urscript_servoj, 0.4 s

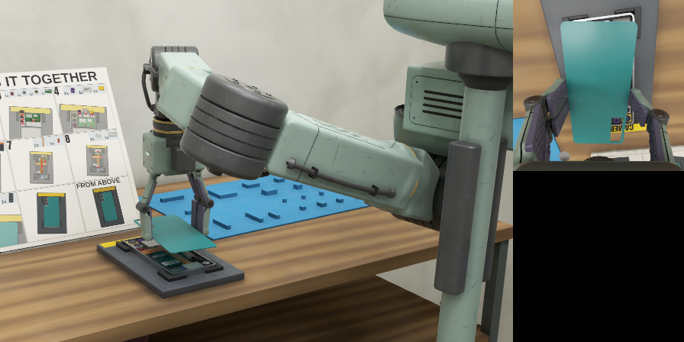R joints -87 108 79 120 69 89 -17, 593 154 60, 0 0 -100, 31 95 0, 75. Torso joints 617. Base. Camera -332 943 477, 67 -70 -26, -72 -69 3
servoj([-1.5127, 1.8934, 1.3811, 2.1029, 1.1971, 1.5611, -0.3037])
rq_move(95)
set_torso([0.617])
set_base([0.000, 0.000, 0.0000])

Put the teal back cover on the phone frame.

servoj([-1.5432, 1.8875, 1.4245, 2.1152, 1.2301, 1.5297, -0.3916])
rq_move(100)
set_base([0.000, 0.000, 0.0001])
